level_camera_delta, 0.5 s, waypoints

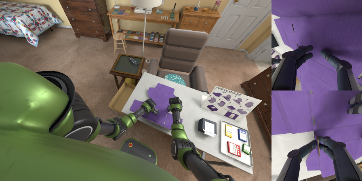R 343 926 368, -11 96 25, -90 -20 38, 0, tips 0 -6 145, 12 8 147, -12 8 146. L 195 965 353, 56 82 -10, -71 54 45, 19, tips 0 18 145, 12 -18 146, -12 -17 146. Base. Camera 1713, 0 84 54, 100 0 0

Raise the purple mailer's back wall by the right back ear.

R484507464518500492500t500522488i500482491m500482491 L496510500500500501531t500530504i500499500m500499500 B500500500
